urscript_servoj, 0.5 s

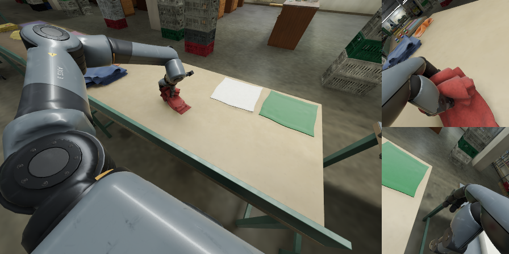R joints 108 108 -102 110 -98 62 -133, 529 -365 1000, 0 0 -100, 94 -33 0, 70, tips 17 4 123, 27 90 125, 6 90 124, -16 90 121. L joints 88 79 -101 87 -116 74 -77, 594 427 844, 3 4 -100, -37 -93 -5, 10, tips 17 -32 124, 25 -58 125, 6 -59 125, -13 -52 121. Torso joints 560. Base. Head 28 52. Camera 117 35 1308, 54 29 -79, 47 -88 0
servoj([1.8789, 1.8811, -1.7805, 1.9285, -1.7120, 1.0845, -2.3248]) # right
rq_move(69) # right
set_thumb([0.017, 0.004, 0.123]) # right
set_index([0.027, 0.090, 0.125]) # right
set_middle([0.006, 0.090, 0.124]) # right
set_ring([-0.016, 0.090, 0.121]) # right
servoj([1.5278, 1.3838, -1.7661, 1.5221, -2.0213, 1.2833, -1.3459]) # left
rq_move(229) # left
set_thumb([0.017, -0.032, 0.124]) # left
set_index([0.025, -0.058, 0.125]) # left
set_middle([0.006, -0.059, 0.125]) # left
set_ring([-0.013, -0.052, 0.121]) # left
set_torso([0.560])
set_base([0.000, 0.000, 0.0000])
set_head([0.4876, 0.9073])

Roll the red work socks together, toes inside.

set_index([0.027, 0.090, 0.124]) # right
set_ring([-0.016, 0.091, 0.121]) # right
servoj([1.5521, 1.2552, -1.8433, 1.6130, -2.3453, 1.5029, -1.0740]) # left
rq_move(239) # left
set_thumb([0.017, -0.035, 0.123]) # left
set_index([0.025, -0.056, 0.124]) # left
set_middle([0.006, -0.058, 0.125]) # left
set_base([0.000, 0.000, 0.0002])
set_head([0.4857, 0.9078])
